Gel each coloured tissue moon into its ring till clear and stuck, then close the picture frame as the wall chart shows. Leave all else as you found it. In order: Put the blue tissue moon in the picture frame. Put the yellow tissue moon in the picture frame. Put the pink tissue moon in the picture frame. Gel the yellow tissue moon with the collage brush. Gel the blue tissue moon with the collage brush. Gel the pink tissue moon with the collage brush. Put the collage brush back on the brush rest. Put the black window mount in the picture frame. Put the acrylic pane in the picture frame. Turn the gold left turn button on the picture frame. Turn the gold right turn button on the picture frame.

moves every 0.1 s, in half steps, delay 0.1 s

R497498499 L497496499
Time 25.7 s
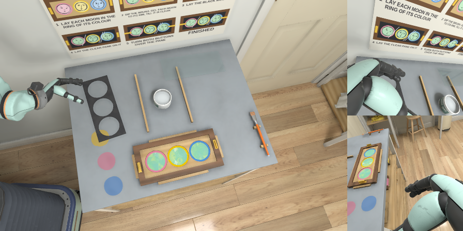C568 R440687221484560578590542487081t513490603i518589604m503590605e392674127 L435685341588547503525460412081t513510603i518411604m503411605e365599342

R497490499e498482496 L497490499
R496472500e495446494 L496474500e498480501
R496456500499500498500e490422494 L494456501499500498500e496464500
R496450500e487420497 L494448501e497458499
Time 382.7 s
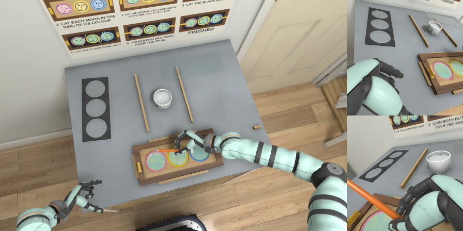C568 R512723305424551459462516591002t511519606i517533595m505533592e617675271 L451713264584554495519461410061t513511603i513411604m505463563e392669177

hold
hold
hold
hold
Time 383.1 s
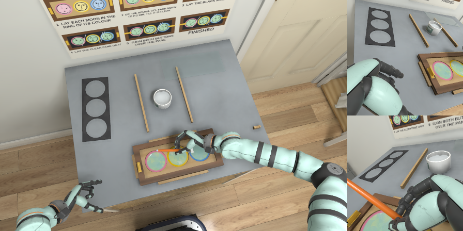C568 R512723305424551459462516591002t511519606i517533595m505533592e617675271 L451713264584554495519461410061t513511603i513411604m505463563e392669177

hold
hold
hold
hold
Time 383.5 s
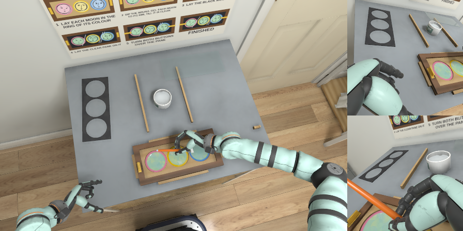C568 R512723305424551459462516591002t511519606i517533595m505533592e617675271 L451713264584554495519461410061t513511603i513411604m505463563e392669177

hold
hold
hold
hold
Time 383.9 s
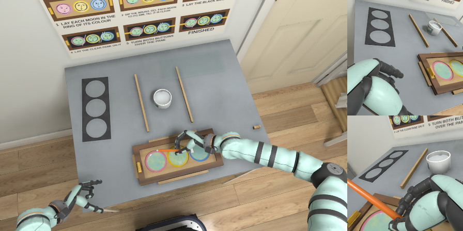C568 R512723305424551459462516591002t511519606i517533595m505533592e617675271 L451713264584554495519461410061t513511603i513411604m505463563e392669177

hold
hold
hold
R528498502
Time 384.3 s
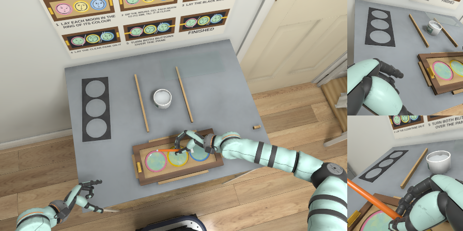C568 R512723305424551459462516591002t511519606i517533595m505533592e617675271 L451713264584554495519461410061t513511603i513411604m505463563e392669177

R553502507
R555506508
R550510506
R538510505
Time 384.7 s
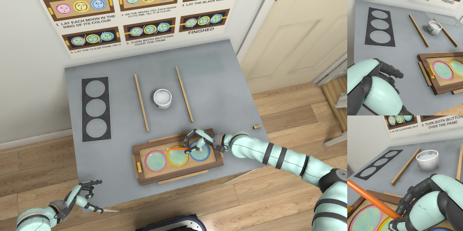C568 R522724307424551460462516591002t511519606i517533595m505533592e623675267 L451713264584554495519461410061t513511603i513411604m505463563e392669177

R525510505
R508508507
R494504510
R484500512499500498500
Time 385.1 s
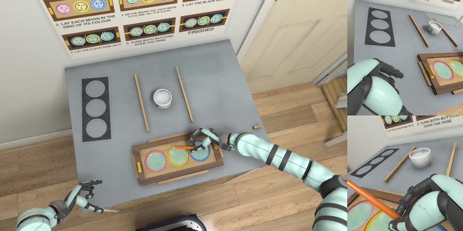C568 R526727309424551459462516591002t511519606i517533595m505533592e624679263 L451713264584554495519461410061t513511603i513411604m505463563e392669177

R478498513
R473496513
R470496508
R470498499
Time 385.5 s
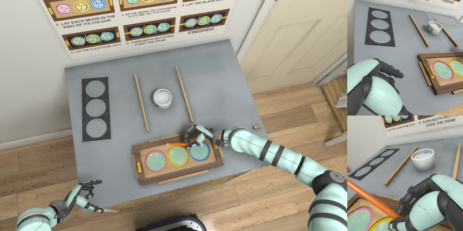C568 R520727312425551459462517591002t511519606i517533595m505533592e619679267 L451713264584554495519461410061t513511603i513411604m505463563e392669177

R471496492
R475496486
R475496481
R479498477
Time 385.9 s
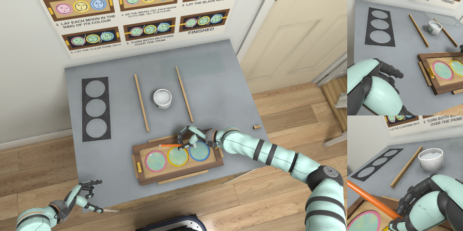C568 R515727310424551459462517591002t511519606i517533595m505533592e616679269 L451713264584554495519461410061t513511603i513411604m505463563e392669177

R485496474e495482513
R490494476e497478513
R495490480e500482509
R498480487e504484507
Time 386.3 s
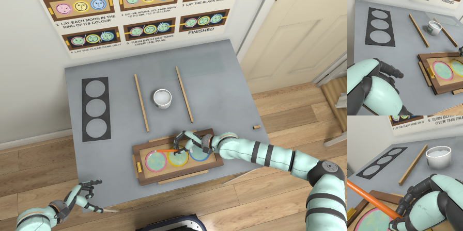C568 R511726305424551459462517591002t511519606i517533595m505533592e615674272 L451713264584554495519461410061t513511603i513411604m505463563e392669177

R501474493
R502480499
hold
hold
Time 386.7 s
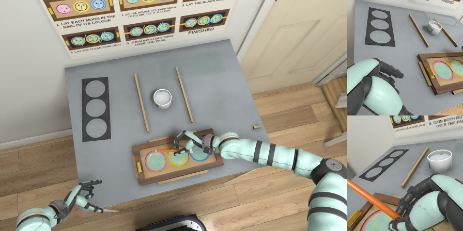C568 R511723305424551459462517591002t511519606i517533595m505533592e616672273 L451713264584554495519461410061t513511603i513411604m505463563e391669177

hold
hold
hold
hold
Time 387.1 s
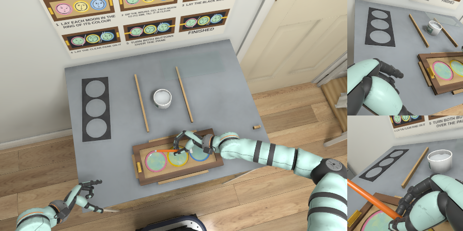C568 R511723305424551459462517591002t511519606i517533595m505533592e616672273 L451713264584554495519461410061t513511603i513411604m505463563e391669177

hold
hold
hold
hold
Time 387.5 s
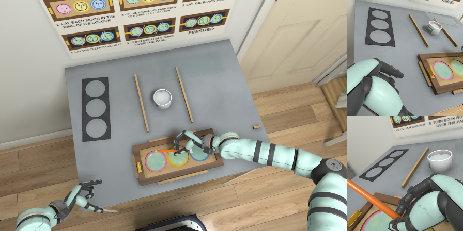C568 R511723305424551459462517591002t511519606i517533595m505533592e616672273 L451713264584554495519461410061t513511603i513411604m505463563e391669177

hold
hold
hold
hold
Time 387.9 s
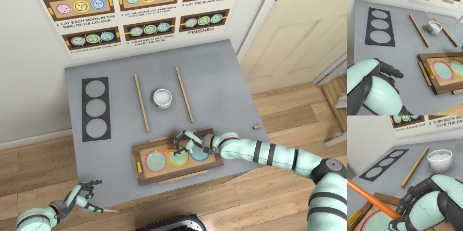C568 R511723305424551459462517591002t511519606i517533595m505533592e616672273 L451713264584554495519461410061t513511603i513411604m505463563e391669177

hold
hold
hold
hold
